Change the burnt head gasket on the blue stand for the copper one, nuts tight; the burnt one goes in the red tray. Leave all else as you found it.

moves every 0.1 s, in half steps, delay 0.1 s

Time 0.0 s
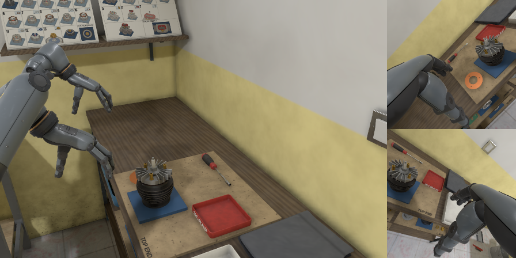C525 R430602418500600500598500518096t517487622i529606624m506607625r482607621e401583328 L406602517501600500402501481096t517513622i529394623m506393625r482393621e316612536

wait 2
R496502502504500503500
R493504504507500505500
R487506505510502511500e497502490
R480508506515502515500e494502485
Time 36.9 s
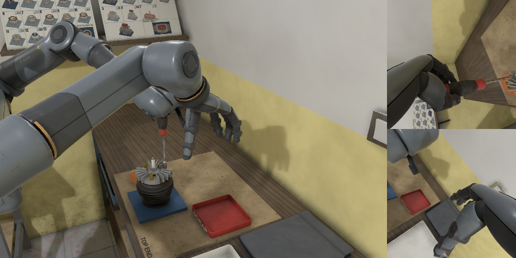C525 R504578403500600500568500573096t517487622i529606623m506607625r482607621e427551322 L472592485437562547441501420022t516474624i525434625m506438625r486457556e409537483

Lt500501500i500498500m500498500
Lt500501500i500498500m500497500
Lt500505500i501494500m500491500r500501502
Lt501510500i501489500m500486500r500502506
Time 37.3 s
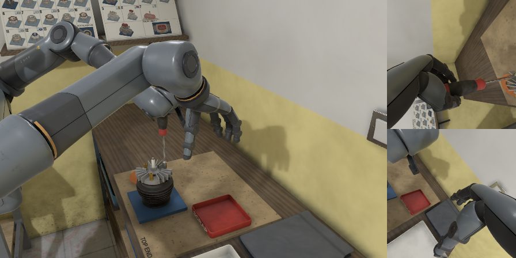C525 R504578403500600500568500573096t517487622i529606623m506607625r482607621e427551322 L472593485437562547441501420027t516477624i526431625m506435625r486457556e409537483

Lt501511500i501488500m500486500r500503506
Lt501507500i501493500r500502507
Lt500503500
Lr500500503
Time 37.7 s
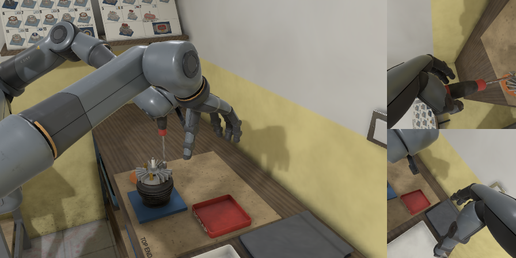C525 R504578403500600500568500573096t517487622i529606623m506607625r482607621e427551322 L472593485437562547441501420051t517487624i527419625m506420625r487460564e409537483

Lr500500502
hold
hold
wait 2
L497498499493532490500e465446514
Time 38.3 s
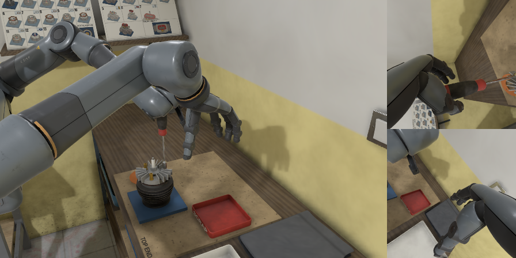C525 R504578403500600500568500573096t517487622i529606623m506607625r482607621e427551322 L472593485437562547441501420052t517488624i527419625m506419625r487460567e409537483

L493496499483564484500
L484492499472576481500
L482494500465578480500
L487496505459578483500
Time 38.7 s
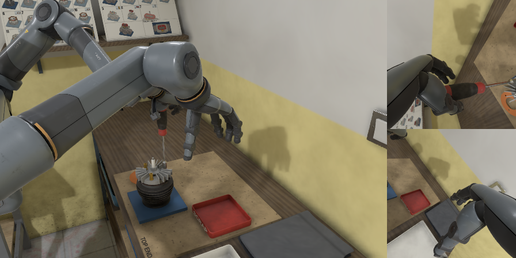C525 R504578403500600501568500573096t517487622i529606623m506607625r482607621e427551322 L472592485470575558411500454052t517488624i527419625m506419625r487460567e398524493

L490498507456576489500
L494500505456576498500
L495500507456578503500
L496498509457574509500
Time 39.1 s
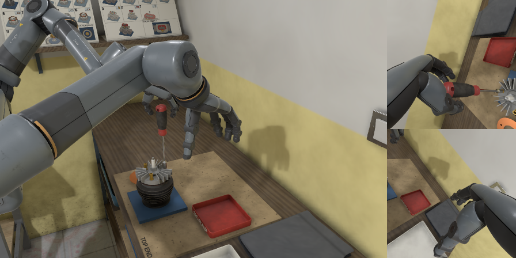C525 R504578403500600500568500573096t517487622i529606623m506607625r482607621e427551322 L471592485503592539401499510052t517488624i527419625m506419625r487460567e378524522

L499498512462570513500
L506498511464568517500e497562547
L509500509466568520500e527578538
L507502505474554518500
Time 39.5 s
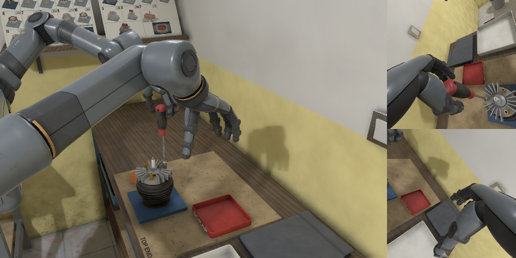C525 R503577403500600500568500573096t517487622i529606623m506607625r482607621e427551322 L471591486506599509419499559052t517488624i527419625m506419625r487460567e369535536

L503502501485528510500
hold
hold
hold
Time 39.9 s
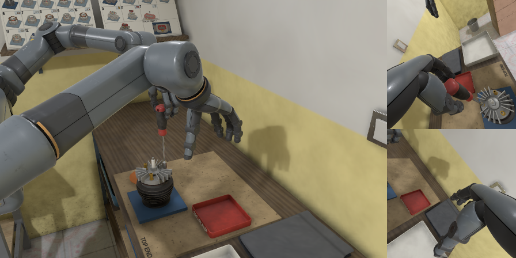C525 R504578403500600500568500573096t517487622i529606623m506607625r482607621e427552322 L472592486501600500432501573052t517488624i527419625m506419625r487460567e374544539

hold
L502504504
hold
hold
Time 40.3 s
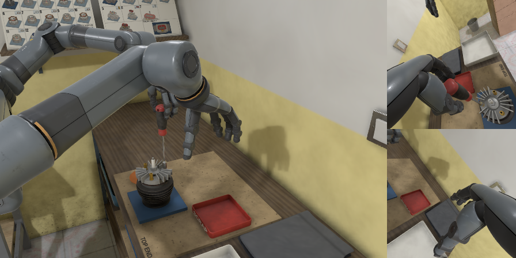C525 R504578403500600500568500573096t517487622i529606623m506607625r482607621e427552322 L471592486500600500432500573052t517488624i527419625m506419625r487460567e374544539

hold
L500508496t500497500i500503500m500503500
L503516492t500492500i499508500m500509500
L502514495t500488500i499512500m500512500
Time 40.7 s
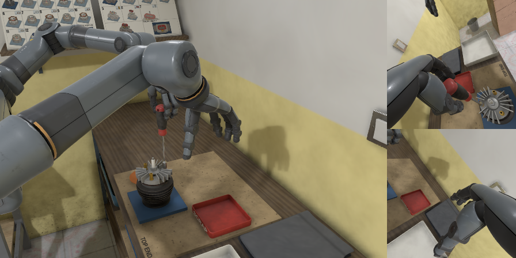C525 R504577403500600500568500573096t517487622i529606623m506607625r482607621e427552322 L471593486500600500432500573049t517486624i526421625m506421625r487460567e374544539

L502504499500498500500t500489500i499512500m500512500
Lt500490500i499506500m500506500
L498498501502502499500t500501500
Lt501496499i500504499m500502499r500500499
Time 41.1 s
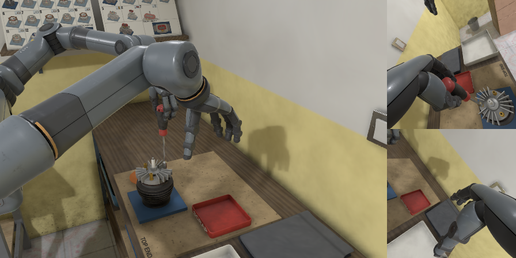C525 R504578403500600500568500573096t517487622i529606623m506607625r482607621e427552322 L472594485500600500431500573028t516477624i526431625m506432625r487460567e375544539

L500500500500500500500t501489497i499507498m500505498r500500497
Lt502484496i499508498m500506497
Lr500500497
L499498498t502484496i499510498m500508498r500500497
Lr500500497
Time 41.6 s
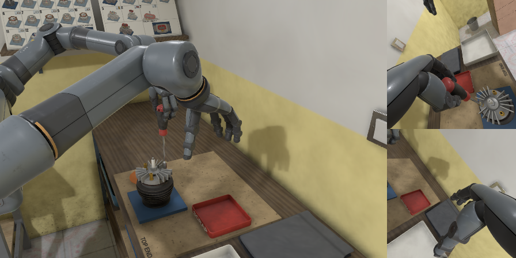C525 R504578403500600500568500573096t517487622i529606623m506607625r482607621e427552322 L472595486500600500432500573026t517475623i525432625m506433624r487460564e375544539

L500498500500480500500r500500497
L500498500500446500500r500500497e475460491
L498498501500422500500t501486497i499509498m500506498e468438478
L497498499502414499500t501485496m500507497r500499498
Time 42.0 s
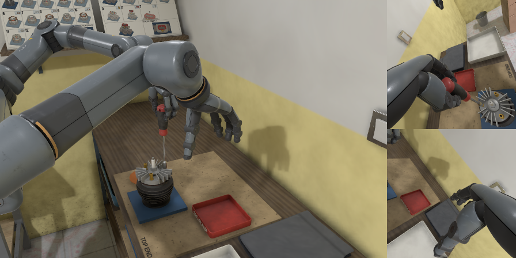C525 R504578403500600500568500573096t517487622i529606623m506607625r482607621e427551322 L472594486500600500419500559026t517476624i525432625m506434625r487460560e372541538

L498498496502412499500t502484496i499510497
L501498497500408500500r500499499
L501498502500398500500r500499499e527456452
L500498500502388499500
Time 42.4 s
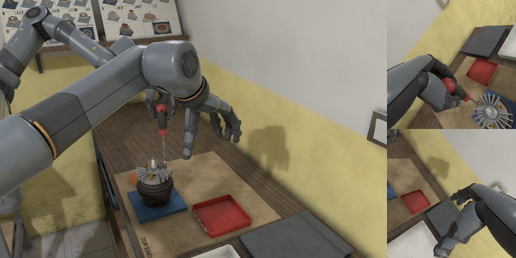C525 R504578403500600500568500573096t517487622i529606623m506607625r482607621e427551322 L471594485499600500400499497026t516476624i525433625m506434624r487459558e370530532

L499498498502382499500e561460418
L501498497502380499500
L501498497503380501500e574484405
L501498497503380501500t502488498i500506499m500505499r500499500
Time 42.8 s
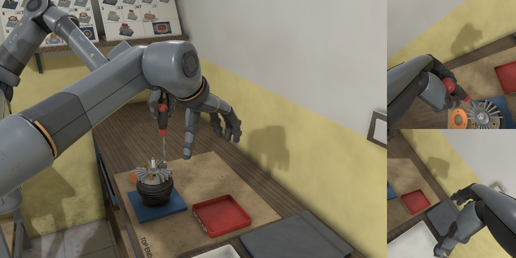C525 R504578403500600500568500573096t517487622i529606623m506607625r482607621e427551322 L472594486501600499436500423026t516476624i525433625m506434624r487458557e382522516

L500498500501380502500t500497500i500502500m500501500r500499500e572514413
L497498499501394502500t500501500i500499500m500499500r500501500
L496498497501436502500t500501500i500499500r500501500
L496498497498490501500t500501499i500498499m500498499
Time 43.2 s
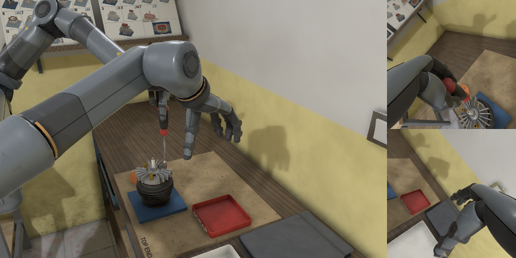C525 R504578403500600500568500573096t517487622i529606623m506607625r482607621e427551322 L472594486501600500517500401029t516478624i525432625m506433625r486458557e396524498

L496500500498544501500t500502500i500498500m500498500
L496500502500582500500t501506500i501493500m500493500r500500502e454476547
L496500502500600500500t501504500i501494500r500501505
L498500501500604500500t501501500r500502506
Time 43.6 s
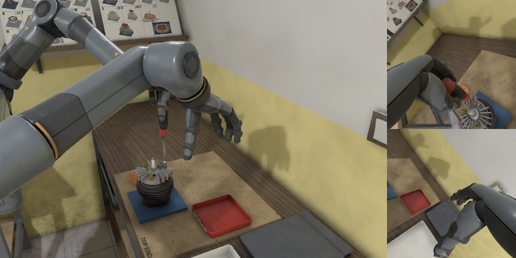C525 R504578403500600500568500573096t517487622i529606623m506607625r482607621e427551322 L472594485500600500494500400035t516481624i526429625m506430625r487458557e393522502

L500500500498604501500i500499500r500501506e436504576
L500502500498604501500r500500505
L500502500498604501500
L500500500498604501500e445532572
